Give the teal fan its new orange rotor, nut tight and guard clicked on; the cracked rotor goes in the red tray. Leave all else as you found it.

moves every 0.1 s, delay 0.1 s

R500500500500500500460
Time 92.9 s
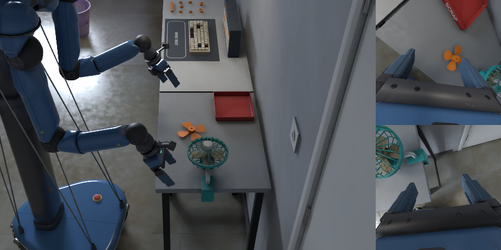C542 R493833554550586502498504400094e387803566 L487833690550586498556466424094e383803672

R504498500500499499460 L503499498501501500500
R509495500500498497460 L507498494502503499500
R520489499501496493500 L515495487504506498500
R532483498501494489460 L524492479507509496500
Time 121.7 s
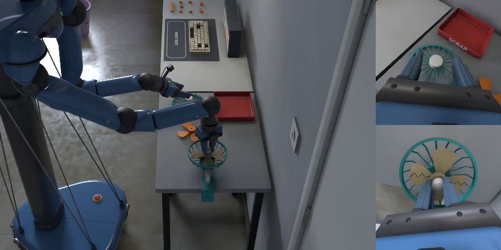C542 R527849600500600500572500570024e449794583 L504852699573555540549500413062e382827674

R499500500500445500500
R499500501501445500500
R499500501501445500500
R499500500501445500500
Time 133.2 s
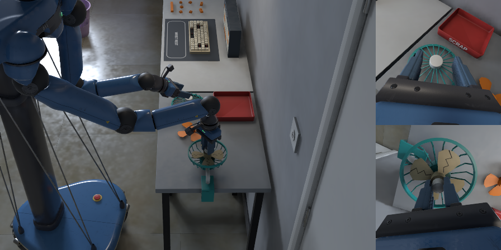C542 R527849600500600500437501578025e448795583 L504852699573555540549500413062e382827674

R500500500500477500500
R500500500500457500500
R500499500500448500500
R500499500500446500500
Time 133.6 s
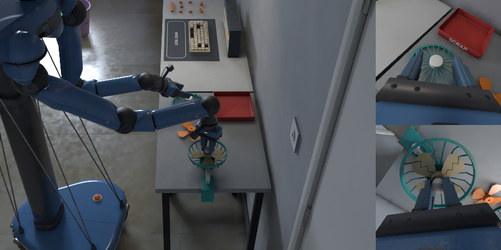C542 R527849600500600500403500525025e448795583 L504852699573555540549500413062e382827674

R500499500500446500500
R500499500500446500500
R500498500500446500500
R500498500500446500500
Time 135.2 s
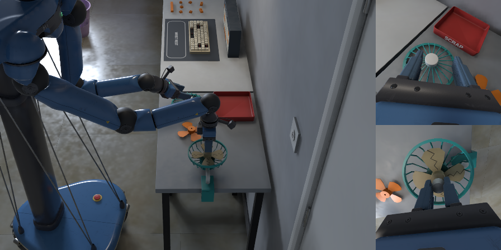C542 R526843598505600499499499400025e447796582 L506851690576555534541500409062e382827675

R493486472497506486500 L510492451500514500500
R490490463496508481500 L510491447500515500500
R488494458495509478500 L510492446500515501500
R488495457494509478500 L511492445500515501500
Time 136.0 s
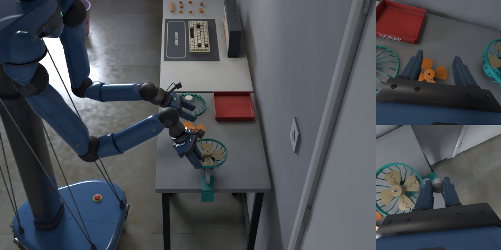C542 R516837563560577477469496405025e411822570 L516845643583556499499500400062e394828674

R488495462495509480500 L510492446500513500500
R489495467495508482500 L510492446499512500500
R492497477497506487500 L510492446500512501500
R496498486498504492500 L509492448500512501500
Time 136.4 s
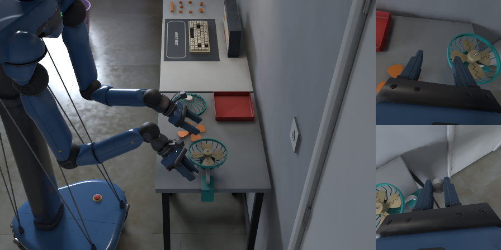C542 R512835550573560467459500409025e395827568 L520841619581557484480501402062e404827668

R498499493 L508493451499511500500
R499500498 L507494457499510500500
L505495469500507501500
L503497482500504501500
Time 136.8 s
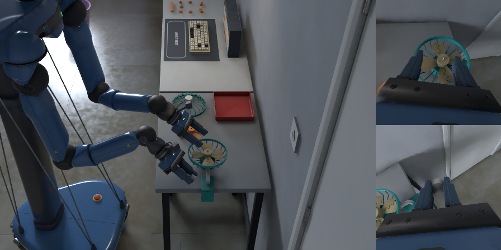C542 R512835549573559466458500409025e394827568 L523839603578557475469500405062e413825661

L501499492500502500500
L500499498
hold
hold
L503502499
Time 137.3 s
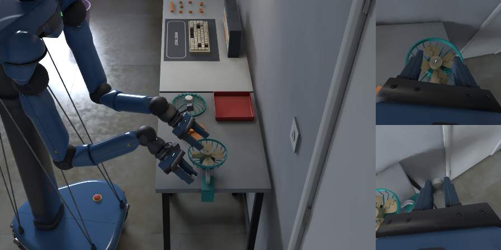C542 R512835549573559466458500409025e394827568 L523839601577557473467500405062e414825660

L506506498
L510512497
L513518496
L511519496
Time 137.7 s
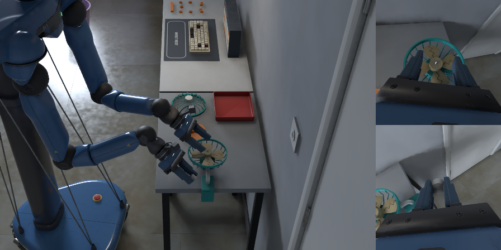C542 R512835549573559466458500409025e394827568 L527843600577558473467500405062e416824659

L506517498
L502513500
L500508500
L499505500
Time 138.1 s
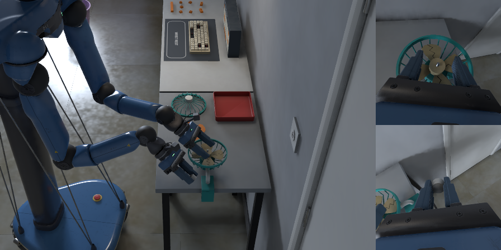C542 R512835549573559466458500409025e394827568 L529850599577557474468500405062e417823658

hold
hold
L500499500500500500460
L499499500500500500460
L499499500500500500460
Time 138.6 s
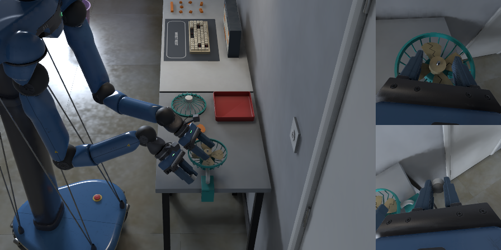C542 R512835549573559466458500409025e394827568 L529851599577557473467500405062e417823658

L500500500
L500500500500501500460
L500500500500500500460
L500500500500500500469
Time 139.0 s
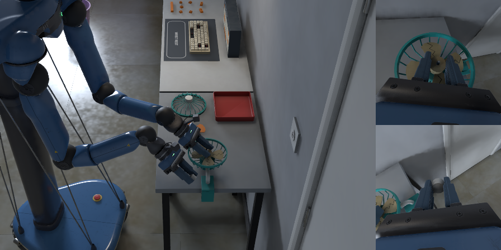C542 R512835549573559466458500409025e394827568 L529851599577557473467500405030e417823658

hold
hold
hold
L500493500
L500485500
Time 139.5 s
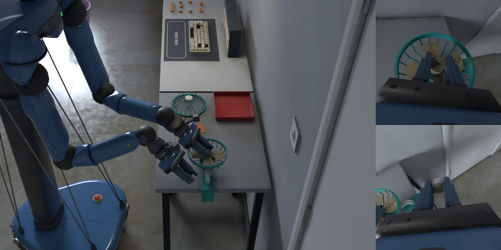C542 R512835549573559466458500409025e394827568 L529851599577558473467500406030e417823658

L500475500
L501470502
L504474511500497500500
L509482522500494500500
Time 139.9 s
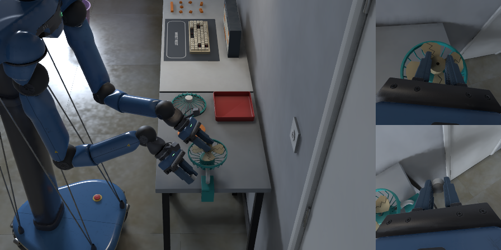C542 R512835549573559466458500409025e394827568 L530839601578558474468500405030e419823658

L514493536500491500500
L518502547500489500500
L519507552500488499500
L519509552500487499500
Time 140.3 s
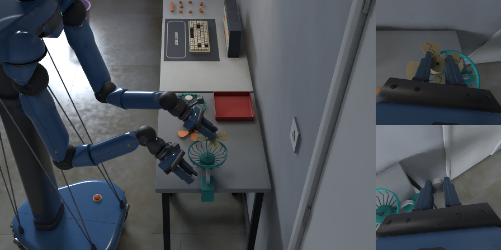C542 R512835549573559466458500409025e394827568 L537838620581557486483500401030e419823662

L519510552500487500500
L519510553500487500500
L519510553500488500500
L518510552500488500500
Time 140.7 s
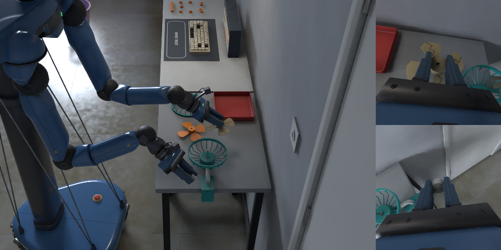C542 R512835549573559466458500409025e394827568 L544842640582557500500500400030e422823665

L518510552500488500500
L518510552500488500500
L518510552501488500500
L518509551501488500500
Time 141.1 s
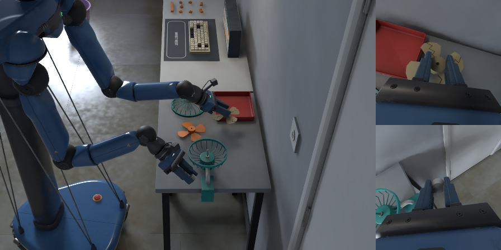C542 R512835549573559466458500409025e394827568 L553848667580557517521500402030e428821669

L518510551500489500500
L518511551500489500500
L516512547500489500500
L513513541500491500500
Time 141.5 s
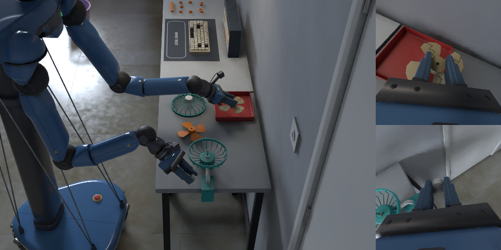C542 R512835549573559466458500409025e394827568 L561853689576558530537500407030e436817673

L509513527500494500500
L504510514500497500500
L501505505
hold
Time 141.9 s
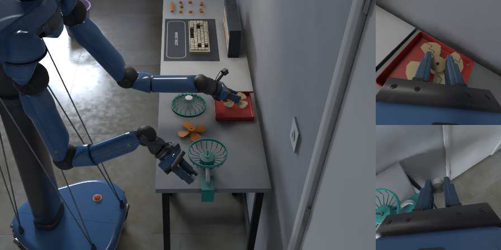C542 R512835549573559466458500409025e394827568 L564858697574558534542500409030e441815675

hold
hold
hold
L500505499
L500512499
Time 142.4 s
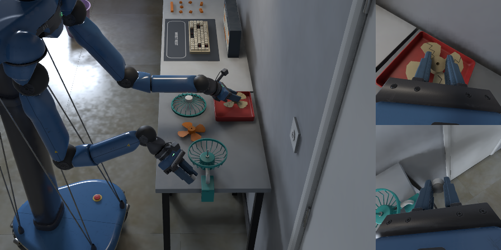C542 R512835549573559466458500409025e394827568 L564858697574558534542500409030e441814675

L500518500
L500522500
L500519500
L500513500500500500532
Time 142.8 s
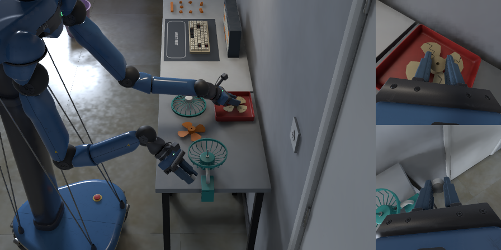C542 R512835549573559466458500409025e394827568 L564867697574557534542500409030e443813675

L499506500
hold
hold
L500500500
